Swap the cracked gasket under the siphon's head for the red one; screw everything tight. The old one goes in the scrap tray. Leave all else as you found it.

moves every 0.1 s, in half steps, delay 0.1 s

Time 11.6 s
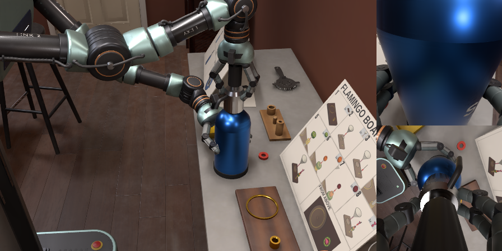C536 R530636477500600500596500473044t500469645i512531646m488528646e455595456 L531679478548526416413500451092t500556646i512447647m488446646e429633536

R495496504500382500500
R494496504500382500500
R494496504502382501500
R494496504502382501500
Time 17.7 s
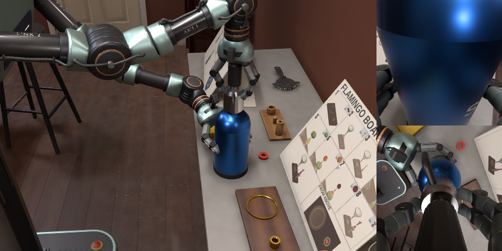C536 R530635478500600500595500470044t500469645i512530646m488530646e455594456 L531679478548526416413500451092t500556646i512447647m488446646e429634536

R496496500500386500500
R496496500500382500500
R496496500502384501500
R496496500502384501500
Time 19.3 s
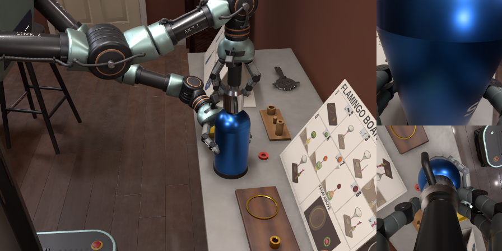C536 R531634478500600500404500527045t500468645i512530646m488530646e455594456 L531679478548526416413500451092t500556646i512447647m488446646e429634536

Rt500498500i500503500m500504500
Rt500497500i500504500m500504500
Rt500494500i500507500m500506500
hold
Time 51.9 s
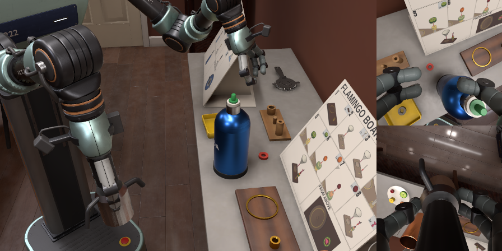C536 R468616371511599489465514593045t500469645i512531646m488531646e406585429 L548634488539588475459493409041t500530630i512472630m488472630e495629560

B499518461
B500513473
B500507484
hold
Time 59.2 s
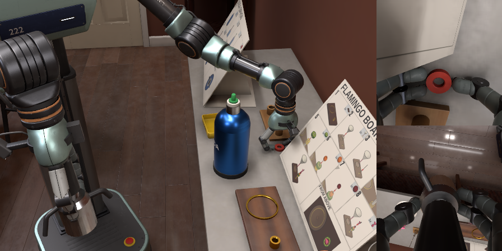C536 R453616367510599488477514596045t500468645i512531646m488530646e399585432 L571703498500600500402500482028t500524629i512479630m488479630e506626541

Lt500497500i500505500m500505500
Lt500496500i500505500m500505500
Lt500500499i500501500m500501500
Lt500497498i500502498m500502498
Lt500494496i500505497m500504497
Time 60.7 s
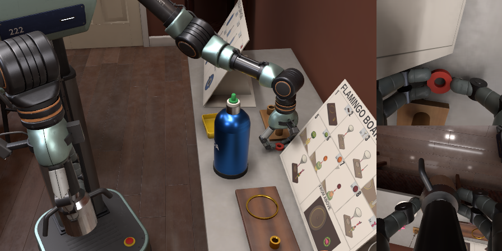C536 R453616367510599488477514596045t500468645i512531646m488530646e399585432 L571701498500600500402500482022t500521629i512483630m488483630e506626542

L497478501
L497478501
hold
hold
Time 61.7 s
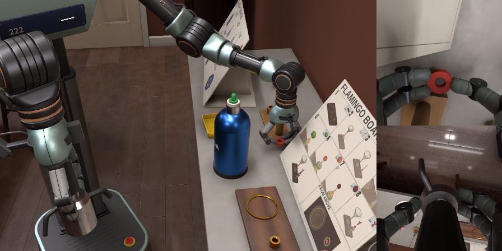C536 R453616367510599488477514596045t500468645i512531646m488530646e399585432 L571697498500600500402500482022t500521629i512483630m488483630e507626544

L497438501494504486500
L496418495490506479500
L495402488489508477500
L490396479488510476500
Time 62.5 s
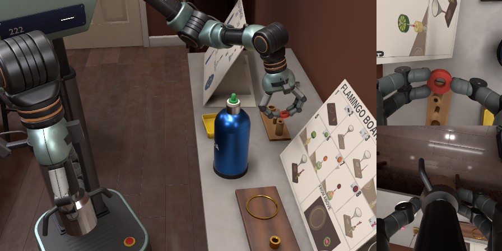C536 R453616367510599488477514596045t500468645i512531646m488530646e399585432 L569663489526596487403525491022t500521629i512483630m488483630e507626559

L470424426489510490500
L464432421491510491500
L459440414492510494500
L455450412493510496500
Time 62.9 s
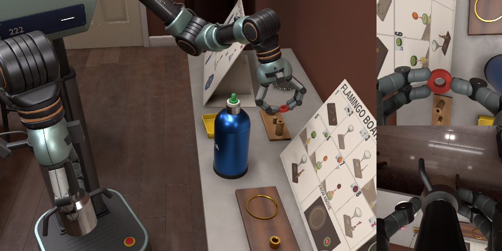C536 R453616367510599488477514596045t500468645i512531646m488530646e399585432 L564649473531592478405531496022t500521629i512483630m488483630e506627549

L452460413494510499500
L447464410495512502500
L443468413496512503500
L439472413498510504500
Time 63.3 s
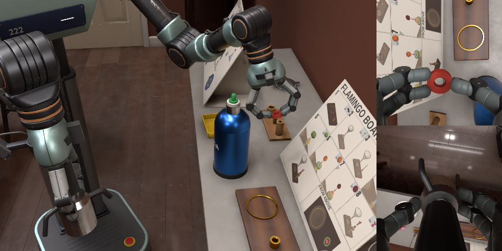C536 R453616367510599488477514596045t500468645i512531646m488530646e399585432 L554641454529592472405531502022t500521629i512483630m488483630e500628530

L435476415502510505500
L430480417503510508500
L427482423504510509500
L424484425506510510500t500493498i500508496m500507497
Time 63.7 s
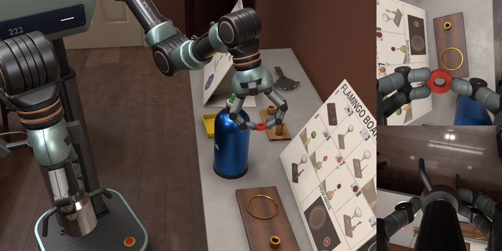C536 R453616367510599488477514596045t500468645i512531646m488530646e399585432 L541637436523593471404526509022t500521629i512483630m488483630e491624512

L420482428508510511500
L417484433511510510500
L412482435512510511500
L411482441513510509500
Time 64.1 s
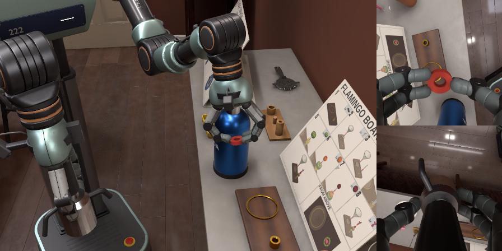C536 R453616367510599488477514596045t500468645i512531646m488530646e399586432 L525634421514596477403518518022t500522629i512483630m488483630e482617497

L406482446515510510500
L404480451519510512500
L409480458520510510500
L416480466519508507500
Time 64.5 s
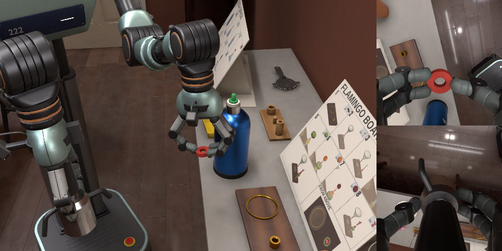C536 R453616367510599488477514596045t500468645i512531646m488530646e399586432 L505631409505599488404508526021t500522629i512483630m488483630e473605486

L428484474517506506500
L444486483513506505500
L464490491507504504500
hold
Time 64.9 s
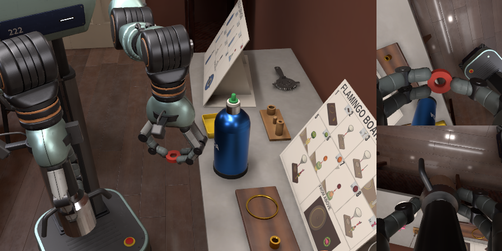C536 R453616366510599488477514596045t500468645i512531646m488530646e399586432 L492628404501600500405501531021t500522629i512483630m488483630e469590479

hold
hold
L499498506500500500500
hold
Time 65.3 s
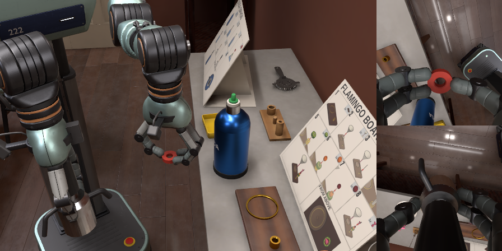C536 R453616367510599488477514596045t500468645i512531646m488530646e399586432 L491628403500600500405500531021t500522629i512483630m488483630e468588478

hold
B500499503
B499497512
B498494525
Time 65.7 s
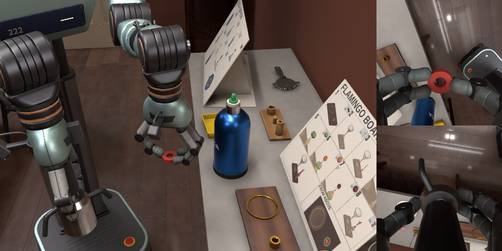C536 R454616367510599488477514596045t500468645i512531646m488530646e399586432 L491628404500600500405500531022t500522629i512483630m488483630e468587478

B497491539
B496488551
B495486561
B494484570
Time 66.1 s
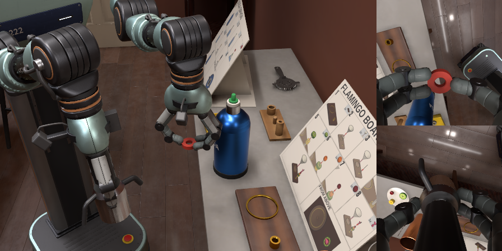C536 R470616375511599490466514593045t500468645i512530646m488530646e407586433 L503628416500600500402500519021t500522629i512483630m488483630e470587486

B494483575
B494482580
B494482581
B494482579
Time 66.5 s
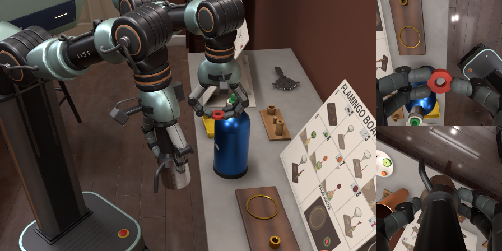C536 R496616394513599492446514583045t500468645i512530646m488530646e421586437 L519628442500600500400500498021t500522629i512483630m488483630e473587502

B494483575
B495484567
B495486561
B496488550
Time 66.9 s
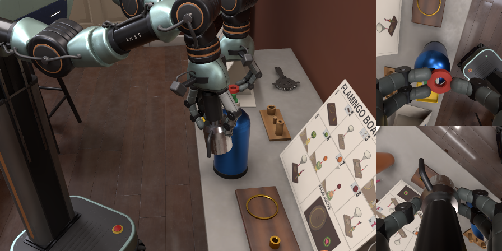C536 R514616415514599495432514572045t500468645i512530646m488530646e435585444 L529628466500600500402500479021t500522629i512483630m488483630e471587519

B497492538
B498495524
hold
hold
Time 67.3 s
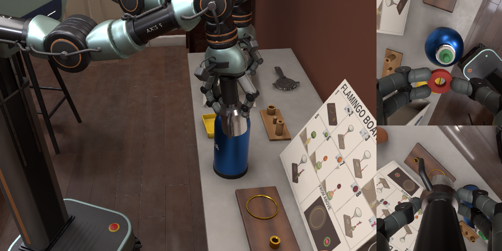C536 R524616430515599496424514563045t500468645i512530646m488530646e442585449 L532628482500600500405500468021t500522629i512483630m488483630e469587528

hold
hold
hold
hold
L491510495
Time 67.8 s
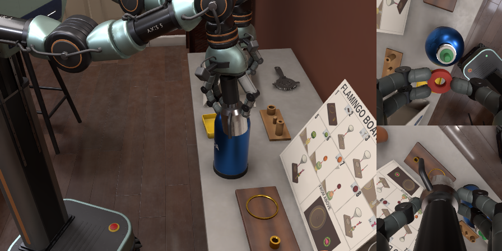C536 R524616429515599497424514563045t500468645i512530646m488530646e442586450 L532628482500600500405500468021t500522629i512483630m488483630e469587528

L488522485
L488528480
L488522483
L490512493
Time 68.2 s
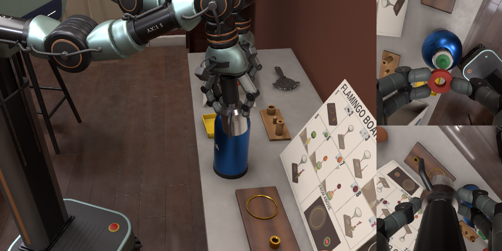C536 R524616430515599497424514563045t500468645i512530646m488530646e442586450 L531632479500600500405500468021t500522629i512483630m488483630e468587527

hold
hold
hold
hold
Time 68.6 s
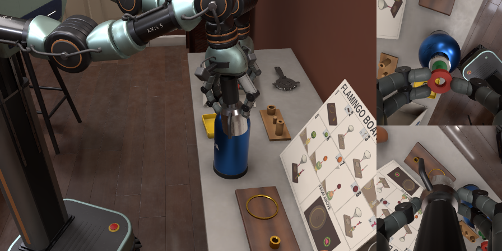C536 R524616429515599497424514563045t500468645i512530646m488530646e442586450 L531634477500600500405500468021t500522629i512483630m488483630e468586526

hold
L495498509
hold
hold
hold
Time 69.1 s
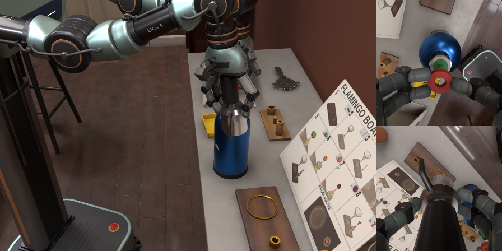C536 R524616429515599497424514563045t500468645i512530646m488530646e442586450 L531634478500600500405500468021t500522629i512483630m488483630e468588527

L494510504
L493522501
L493526501
L495518502
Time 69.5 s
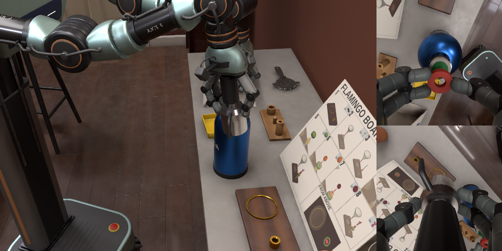C536 R524616430515599497424514563045t500468645i512530646m488530646e442586450 L531636478500600500405500468021t500522629i512483630m488483630e467588527

L495516504
L495514504
L495514506
L495512504t500494498i500506497m500505498
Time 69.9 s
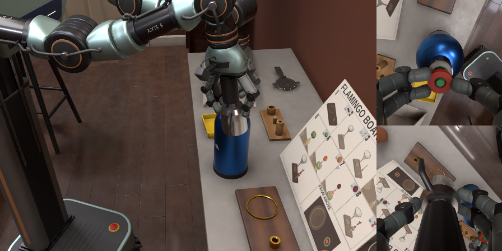C536 R524616430515599497424514563045t500468645i512530646m488530646e442586450 L531641478500600500405500468021t500522629i512483630m488483630e467589527

L495508504t500498499i500502499m500502499
Lt500501500i500499500m500499500
Lt500502500i500498500m500498500
Lt500504500i500496500m500496500
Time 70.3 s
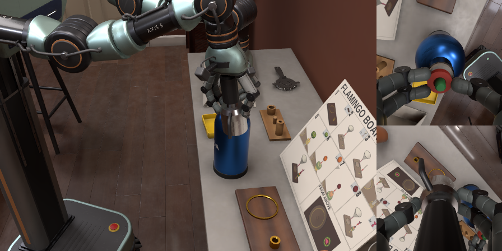C536 R524616430515599497424514563045t500468645i512530646m488530646e442586450 L531643478500600500405500468023t500523629i512482631m488482630e467590527

Lt500505501i500495500m500495500
L494498504t500507500i500491500m500491500
Lt500504500i500493500
hold
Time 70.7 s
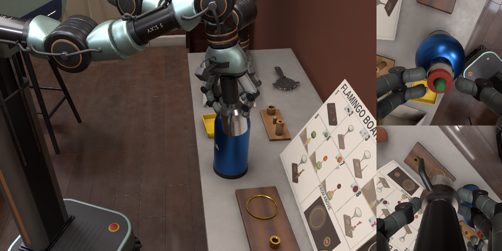C536 R524616430515599497424514563045t500468645i512530646m488530646e442586450 L531643478500600500405500468036t500529630i512475631m488475631e467590527

hold
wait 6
L495494504
L495480504
L495466506t500503500i500496500m500496500
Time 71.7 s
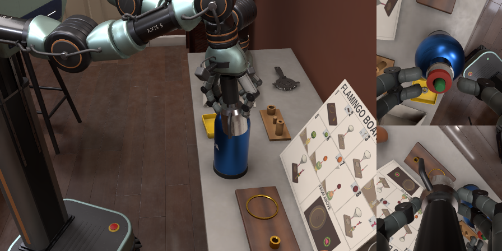C536 R524616430515599497424514563045t500468645i512530646m488530646e442586450 L531643478500600500405500468040t500530630i512472631m488472631e467590527

L493454505t500507505i500491506m500491506
L493450505t500507506
L494454504m500495505
L494464504i500498502
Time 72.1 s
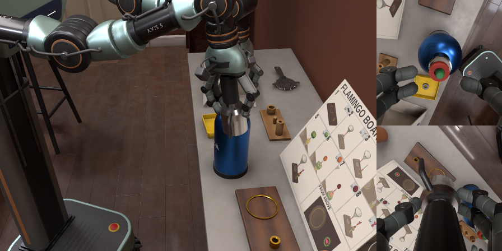C536 R524616430515599497424514563045t500468645i512530646m488530646e442586450 L531635478500600500405500468054t500535634i512465635m488465635e467588527

L494480504
hold
hold
Lt500501500
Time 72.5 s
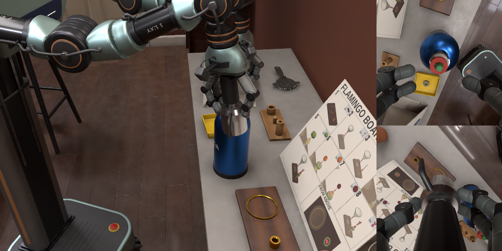C536 R524616430515599497424514563045t500468645i512530646m488530646e442586450 L530630478500600500405500468057t500537636i512463637m488463637e468586526

B500500501
B500500511
B500500529
B499500545
B499500551
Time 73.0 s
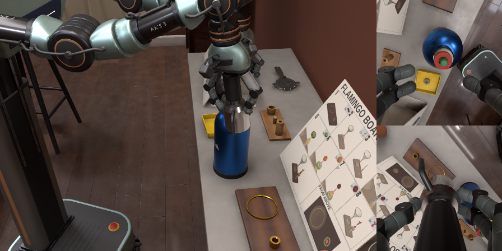C536 R527616434515599497422514561045t500468645i512530646m488530646e444586452 L532630483500600500406500465058t500538636i512463637m488463637e468585530

B499500545
B500500529
Rt500525493i500479494
hold
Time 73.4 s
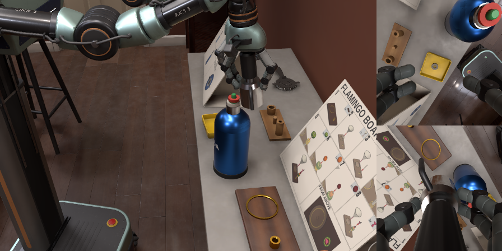C536 R537616456515599499415514550045t500468645i512530646m488530646e453586462 L536630505500600500412500453058t500538636i512463637m488463637e467586542

hold
hold
hold
hold
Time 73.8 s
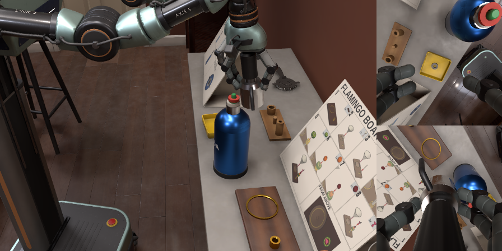C536 R537616455515599499415514550045t500468645i512531646m488530646e453586462 L536630503500600500412500453058t500538636i512463637m488463637e467586542

R493498519499496502500 L495514509489502499500t500505507i500493509m500492509
R489502530500492504500 L495532511477504497500t500515509i500485509m500484509
R487504538501490507500 L491548513467504494500t500520508i500480507m500479507
R488502537501490507500 L489552512460504491500t500523504i500476502m500476502
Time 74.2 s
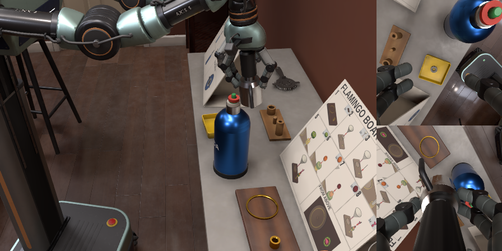C536 R537617458514599499413513548045t500468646i512531646m488530646e453586464 L536633505501600493411497454072t500544642i512455644m488455644e466593544

R485500537499490506500 L486560511455506486500
R485502539499488506500 L478562507451506482500t500510500
R485502539498488508500 L473562504448506478500t500506499m500497500
R485502539500488509500 L472560502446504477500
